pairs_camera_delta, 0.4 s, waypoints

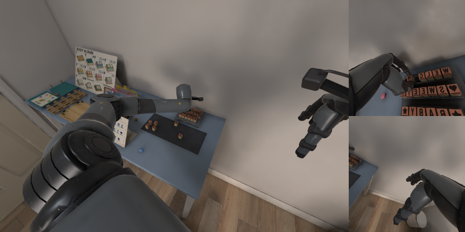R 294 38 299, 0 70 72, 65 -54 53, 96, tips 17 -13 122, 29 106 123, 6 107 125, -18 107 121. L 77 -60 866, 2 67 74, -9 74 -67, 9, tips 17 -28 123, 25 -63 124, 6 -45 63, -14 -43 56. Camera 623, 0 -70 -72

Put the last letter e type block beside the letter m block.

R: position x=+0 y=+0 z=+0 | L: position x=-7 y=-14 z=-23 rotation rx=-0.1 ry=+0.1 rz=+0.1 grip=+1 thumb thumb_x=+0 thumb_y=+1 thumb_z=+0 index index_x=+0 index_y=-1 index_z=+0 middle middle_x=+0 middle_y=+0 middle_z=+6 ring ring_x=+0 ring_y=+2 ring_z=+7
